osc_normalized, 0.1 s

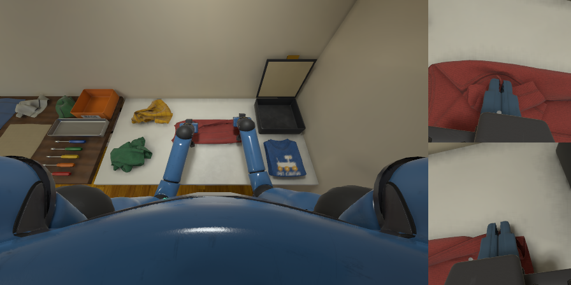R 627 -153 37, 71 0 -71, -1 -100 0, 5. L 585 135 43, 71 0 -71, 0 -100 0, 4. Base. Head 0 63. Camera 93 0 763, 46 0 -89, 0 -100 0

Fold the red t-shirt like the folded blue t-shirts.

[-0.003, -0.003, -0.001, 0.000, 0.000, 0.000, 0.87, -0.007, 0.000, -0.008, 0.000, 0.000, 0.000, 0.87, 0.000, 0.000, 0.000, 0.000, 0.000]
